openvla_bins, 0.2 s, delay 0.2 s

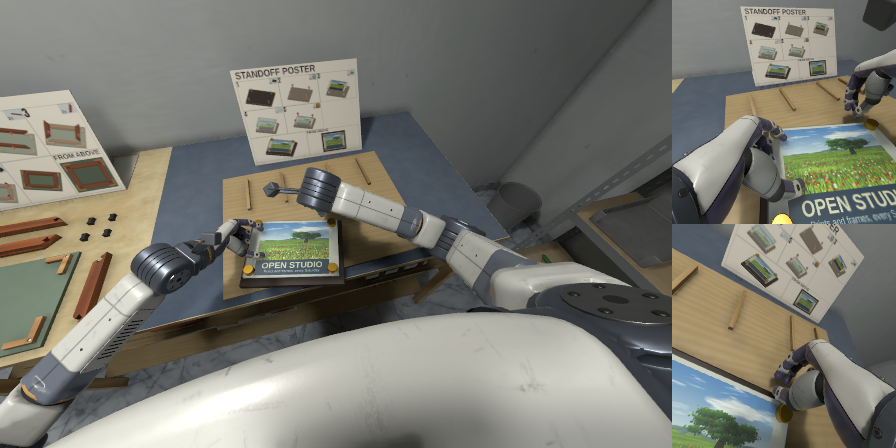R -40 -42 641, 0 56 83, 7 -83 56, 7, tips 15 36 125, 24 58 126, 6 58 126, -10 40 66, -21 39 59. L -206 49 596, 57 32 75, 22 82 -52, 38, tips 20 -9 124, 21 -88 126, 5 -36 72, -9 -34 63, -20 -35 59. Base. Head -15 56. Camera 585, 0 -56 -83

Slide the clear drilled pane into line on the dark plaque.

128 127 127 128 128 128 19 128 128 128 128 128 128 128 128 128 128 128 128 128 128 128 128 128 128 128 128 128 101 126 128 128 128 128 128 128 128 128 128 128 128 128 128 128 128 128 128 128 128
